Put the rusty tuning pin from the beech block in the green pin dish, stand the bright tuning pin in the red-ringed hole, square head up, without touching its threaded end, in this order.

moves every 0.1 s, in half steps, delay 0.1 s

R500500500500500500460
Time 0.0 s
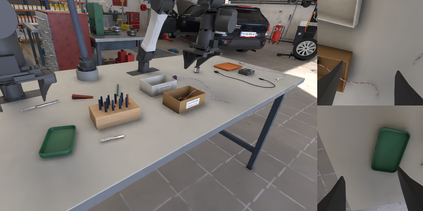C529 R429552331499600502574499567075 L539553430499600500574501567075

R507500507499496499460
R519502518499488496460
R539504538497476494472
R565506560497462492500
R590506576496452487500
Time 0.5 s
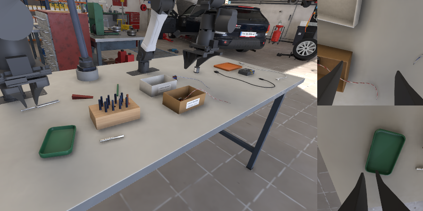C529 R433554335500600502569499573017 L539553430499600500574501567075

R613508584494446486500
R619510590494444486500
R618514594494444486500
R616518596496442487500
R613518599496442487500
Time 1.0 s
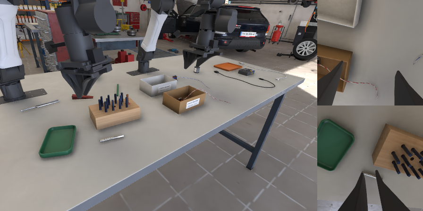C529 R455555352509600499536497593017 L539553430499600500574501567075

R608514596497444489500
R599512593496444490500
R585508579497452492500
R565506560498464493500
R542504540500478497500
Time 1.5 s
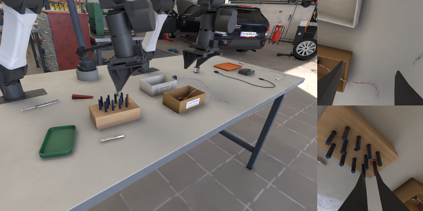C529 R475557370516599501498499600017 L539553430499600500574501567075

hold
hold
hold
R504504501
R501508493500498503500
R501512487500496506500
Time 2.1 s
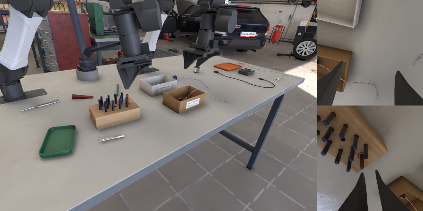C529 R479557373517599502492500600017 L539553430499600500574501567075

R501520482500496506500
R503526480500494506500
R501528482
R500528489
R498528493
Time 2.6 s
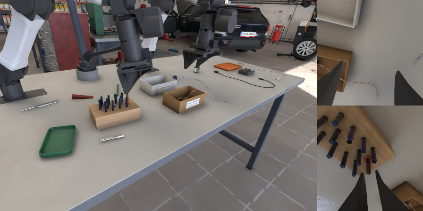C529 R479560371514599502489500599017 L539553430499600500574501567075

R497530497
hold
R500512497500500500500
hold
R497510497500500500483
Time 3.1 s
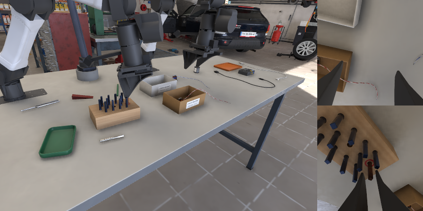C529 R479564370514599502489500599017 L539553430499600500574501567075

R497506497
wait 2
R500498497
R501492499
R503484500501500501500
R501476499
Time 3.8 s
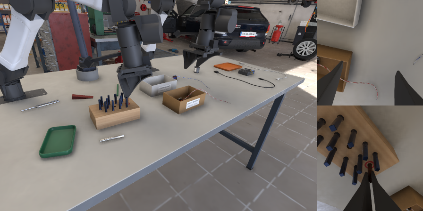C529 R479564371514599502489500599006 L539553430499600500574501567075

R503470500500500503500
R503468500
R501464499
R503458500
R501464499
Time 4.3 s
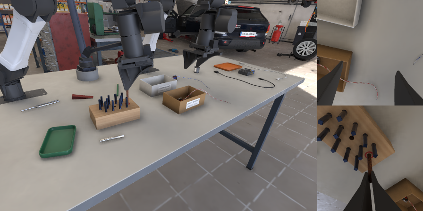C529 R479556371513599502488500599006 L539553430499600500574501567075

R503476500
R501488501
R500500500500500500500
R500504500
hold
hold
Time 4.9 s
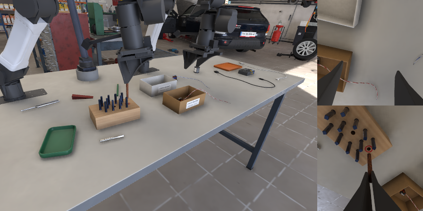C529 R479552370513599502488500599006 L539553430499600500574501567075

R499498496500502494508
R496488490497506489500
R490468487494508480500
R481448482492514473500
R468446469491522469500
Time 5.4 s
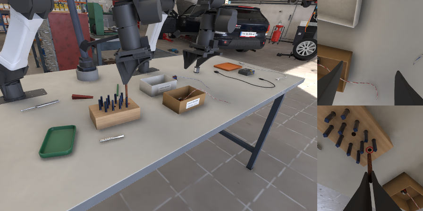C529 R479550369520598500491502600006 L539553430499600500574501567075

R453462454491530469500
R431494433491544472500
R414522417494554475500
R405544408494560477500
R404554407494562477500
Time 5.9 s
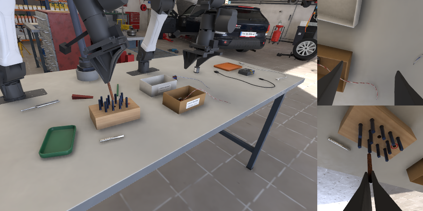C529 R467548357538592486520507598006 L539553430499600500574501567075

R408554411493562476500
R412552415493560476500
R417546417494556477500
R422542419495552479500
R434538436496542485500
